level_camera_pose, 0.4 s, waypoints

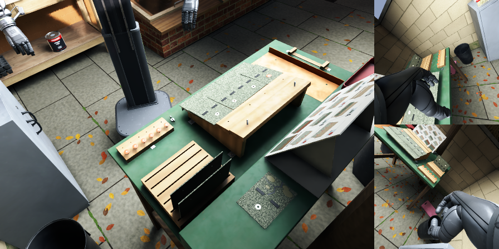R -681 542 879, 0 100 0, 68 0 -73, 5, tips 14 27 91, 15 52 92, 5 36 62, -9 34 55, -18 33 50. L -36 540 1027, 0 100 0, 29 0 96, 60, tips 12 -3 105, 18 -75 105, 3 -76 105, -10 -76 102, -23 -76 91. Base. Camera 1625, -6 76 65, 100 8 0
R330635470500600500568500427005t500500500i500500500m500500500r500500500l500500500 L491635507500600500529500596060t500500500i500500500m500500500r500500500l500500500 B500500500

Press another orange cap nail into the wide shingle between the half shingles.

R330662470500600500568500427005 L491662507500600500529500596060t500499500l500499500
